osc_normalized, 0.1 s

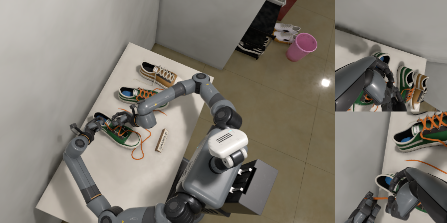R 565 -2 159, 65 70 -29, 30 -59 -75, 4, tips 17 32 108, 25 60 109, 6 44 75, -13 40 66. L 603 13 185, -31 -94 -13, -53 5 85, 0, tips 17 -41 107, 24 -50 108, 6 -45 64, -14 -43 56. Base. Camera 238 274 1452, 8 -35 -93, -86 -50 11

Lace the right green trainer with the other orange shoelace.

[-0.003, 0.002, 0.004, 0.013, -0.006, -0.011, 0.93, 0.000, 0.000, 0.000, 0.000, 0.000, 0.000, 0.000, 0.000, 0.000, 0.000, 0.000, 0.000, 0.000, 0.000, 0.000, 0.000, 0.000, 0.000, 1.00, 0.000, 0.000, 0.000, 0.000, 0.000, 0.000, 0.000, 0.000, 0.000, 0.000, 0.000, 0.000, 0.000, 0.000, 0.000]
